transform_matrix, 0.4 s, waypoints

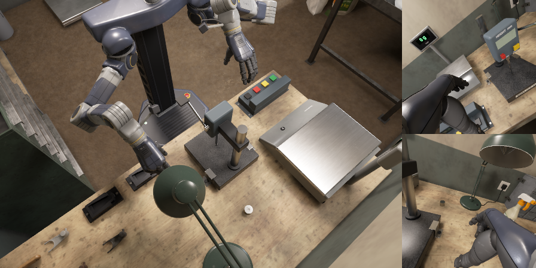R 595 -336 1063, 20 32 -93, 97 -22 13, 53, tips 15 0 126, 15 93 127, 6 44 73, -10 40 65, -21 39 59. L 485 51 1143, 6 -7 -100, -100 4 -7, 96, tips 15 12 123, 21 -106 124, 4 -106 125, -13 -107 122, -28 -104 102. Camera 936 -450 1938, -37 27 -89, 62 78 -2
right matrix: 0.165 0.967 0.197 0.595 0.922 -0.222 0.318 -0.336 0.351 0.129 -0.927 1.063; gripper: 0.053; thumb: 0.015 0.000 0.126; index: 0.015 0.093 0.127; middle: 0.006 0.044 0.073; ring: -0.010 0.040 0.065; little: -0.021 0.039 0.059
left matrix: -0.049 -0.997 0.065 0.485 -0.996 0.044 -0.073 0.051 0.070 -0.068 -0.995 1.143; gripper: 0.096; thumb: 0.015 0.012 0.123; index: 0.021 -0.106 0.124; middle: 0.004 -0.106 0.125; ring: -0.013 -0.107 0.122; little: -0.028 -0.104 0.102

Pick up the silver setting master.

right matrix: 0.216 0.908 0.359 0.725 0.783 -0.381 0.492 -0.281 0.583 0.175 -0.793 1.056; gripper: 0.052; thumb: 0.015 0.002 0.124; index: 0.015 0.091 0.125; middle: 0.006 0.043 0.075; ring: -0.010 0.041 0.066
left matrix: -0.049 -0.997 0.066 0.485 -0.996 0.044 -0.074 0.051 0.071 -0.069 -0.995 1.143
